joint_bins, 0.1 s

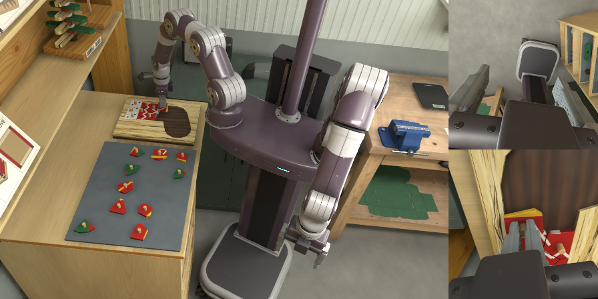R joints 116 45 35 74 0 25 122, -126 -570 49, 0 0 -100, 85 52 0, 11. L joints 3 12 23 111 0 35 -3, 393 207 236, 0 0 -100, 0 -100 0, 94. Torso joints 874. Base. Camera 950 193 1127, -64 -27 -72, -45 89 7

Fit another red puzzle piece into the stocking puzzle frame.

128 129 128 128 128 127 128 1 128 128 128 128 128 128 128 255 128 128 128 128
